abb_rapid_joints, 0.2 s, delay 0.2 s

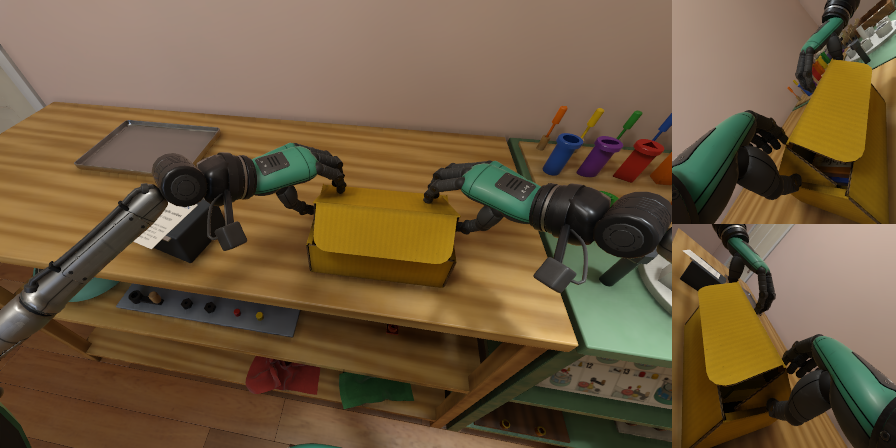R joints 45 67 -53 121 75 -22 -14, 488 -104 980, 38 35 -86, 48 72 50, 46, tips 16 17 124, 21 79 125, 4 77 126, -13 78 122, -28 80 109. L joints 19 46 -20 122 68 -44 -23, 488 97 985, 39 -35 -85, -48 71 -51, 45, tips 16 -18 125, 21 -78 125, 4 -78 125, -12 -78 122, -27 -81 109. Torso joints 282. Base. Head 9 43. Camera 118 13 1336, 66 11 -74, 15 -99 -1
T_ROB_R: MoveAbsJ [44.6,66.8,-53.4,120.6,75.5,-22.1,-13.5], vmax, fine, tool0;
T_ROB_R: g_MoveTo 45.9;
T_ROB_R: Set_thumb [15.8,17.1,124.4];
T_ROB_R: Set_index [21.4,78.6,125.1];
T_ROB_R: Set_middle [3.7,77.4,125.6];
T_ROB_R: Set_ring [-12.6,78.2,121.7];
T_ROB_R: Set_little [-27.7,80.4,109.4];
T_ROB_L: MoveAbsJ [18.8,46.0,-20.1,121.6,67.6,-43.6,-22.7], vmax, fine, tool0;
T_ROB_L: g_MoveTo 45.1;
T_ROB_L: Set_thumb [15.8,-17.8,125.2];
T_ROB_L: Set_index [20.8,-77.7,125.5];
T_ROB_L: Set_middle [3.5,-78.1,125.1];
T_ROB_L: Set_ring [-12.4,-78.5,121.9];
T_ROB_L: Set_little [-27.1,-80.8,108.7];
Set_torso [282.5];
Set_base [0.0,0.0,0.0];
Set_head [8.9,43.0];

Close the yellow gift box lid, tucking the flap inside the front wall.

T_ROB_R: MoveAbsJ [49.7,69.9,-51.6,117.8,91.8,-26.1,-24.7], vmax, fine, tool0;
T_ROB_R: g_MoveTo 44.0;
T_ROB_R: Set_thumb [14.8,16.4,124.4];
T_ROB_R: Set_index [20.9,73.8,125.0];
T_ROB_R: Set_middle [3.7,77.1,125.6];
T_ROB_R: Set_ring [-12.6,78.1,121.8];
T_ROB_R: Set_little [-27.9,80.5,109.4];
T_ROB_L: MoveAbsJ [23.8,48.8,-16.6,119.0,75.9,-47.7,-24.9], vmax, fine, tool0;
T_ROB_L: g_MoveTo 46.7;
T_ROB_L: Set_thumb [15.3,-16.7,124.2];
T_ROB_L: Set_index [20.9,-78.2,125.5];
T_ROB_L: Set_middle [3.5,-78.2,125.2];
T_ROB_L: Set_ring [-12.4,-78.3,121.9];
T_ROB_L: Set_little [-27.2,-80.6,108.8];
Set_torso [283.6];
Set_base [0.0,0.1,0.0];
